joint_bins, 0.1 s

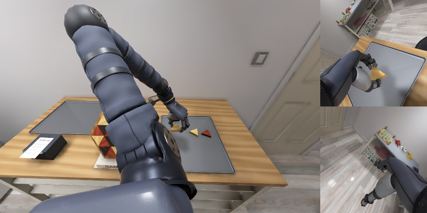R joints 97 38 -56 89 -114 103 -139, 597 -217 414, 0 0 -100, 100 0 0, 96, tips 15 -12 123, 21 106 124, 4 106 125, -13 107 122, -28 104 102. L joints 31 137 -79 123 -9 39 73, 220 477 154, 0 1 -100, -75 66 0, 35, tips 15 -22 124, 24 -73 125, 6 -73 125, -9 -41 57, -21 -41 52. Torso joints 711. Base. Head 80 37. Camera 65 84 596, 14 78 -60, 98 -18 0

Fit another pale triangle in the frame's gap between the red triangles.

128 128 128 128 128 128 128 255 128 128 128 128 128 128 128 128 128 128 128 128 128 128 128 126 127 130 111 132 138 131 55 128 128 128 128 128 128 128 128 128 128 128 128 128 128 128 128 128 128 128 128 128
